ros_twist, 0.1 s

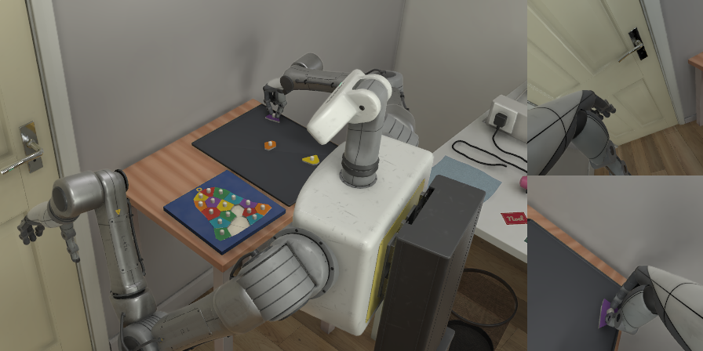R 635 -732 28, 0 0 -100, 98 -20 0, 2, tips 16 37 135, 17 63 135, 7 47 78, -11 43 69. L 635 225 224, 0 0 -100, -100 0 0, 104, tips 9 10 133, 25 -112 135, 6 -113 135, -11 -113 131. Base. Camera -297 971 1341, 38 -68 -63, -86 -51 3

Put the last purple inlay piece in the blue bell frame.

right_twist: {linear: {x: -0.019, y: 0.056, z: 0.100}, angular: {x: 0.01, y: 0.01, z: 0.09}}
right_gripper: {position: 0.000}
right_thumb: {thumb_x: 0.000, thumb_y: 0.000, thumb_z: 0.000}
right_index: {index_x: 0.000, index_y: 0.000, index_z: 0.000}
right_middle: {middle_x: 0.000, middle_y: 0.000, middle_z: 0.000}
right_ring: {ring_x: 0.000, ring_y: 0.000, ring_z: 0.000}
left_twist: {linear: {x: 0.000, y: 0.000, z: 0.000}, angular: {x: 0.00, y: 0.00, z: 0.00}}
left_gripper: {position: 0.104}
left_thumb: {thumb_x: 0.000, thumb_y: 0.000, thumb_z: 0.000}
left_index: {index_x: 0.000, index_y: 0.000, index_z: 0.000}
left_middle: {middle_x: 0.000, middle_y: 0.000, middle_z: 0.000}
left_ring: {ring_x: 0.000, ring_y: 0.000, ring_z: 0.000}
cmd_vel: {linear: {x: 0.000, y: 0.000}, angular: {z: 0.00}}
